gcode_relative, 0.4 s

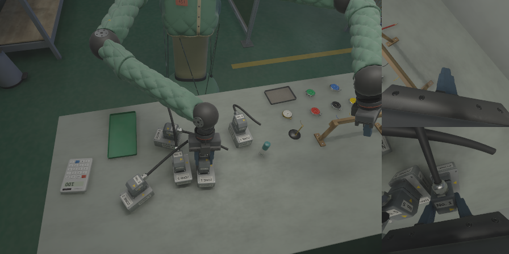R 1011 59 104, 35 1 -94, -5 100 0, 42. L 957 618 227, 32 39 -86, 77 -64 0, 0. Camera 1344 15 875, -53 -1 -85, 0 100 -1

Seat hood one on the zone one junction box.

T1 G91 G1 X0.6 Y0.1 Z-2.4 A0.0 B0.0 C0.0 S31.8
T2 G91 G1 X0.7 Y0.1 Z-0.7
